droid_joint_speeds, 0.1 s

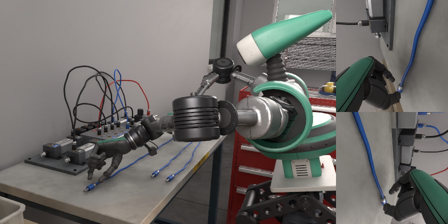R joints 125 22 -122 112 57 -104 72, 523 -165 30, -3 -78 -63, 100 -3 -1, 12, tips 15 28 124, 15 66 126, 6 43 74, -10 40 66, -21 39 59. L joints 125 66 -125 121 29 -86 45, 546 386 29, 3 77 -63, -100 4 0, 13, tips 15 -27 124, 15 -66 125, 6 -44 75, -10 -40 66, -21 -39 59. Torso joints 135. Base. Camera 44 1060 413, 38 -90 -21, -92 -40 5

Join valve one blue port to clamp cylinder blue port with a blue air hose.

[-0.13, -0.04, -0.06, -0.03, -0.09, 0.03, 0.09, 0.94, 0.000, 0.011, 0.000, 0.005, -0.028, -0.009, 0.000, 0.000, 0.000, 0.000, 0.000, 0.000, 0.000, 0.000, 0.000, -0.31, 0.04, 0.17, -0.01, -0.18, 0.01, 0.03, 0.92, 0.000, -0.016, 0.000, 0.000, 0.017, 0.001, 0.000, 0.000, 0.000, 0.000, 0.000, 0.000, 0.000, 0.000, 0.000, 0.003, 0.000, 0.000, 0.00]
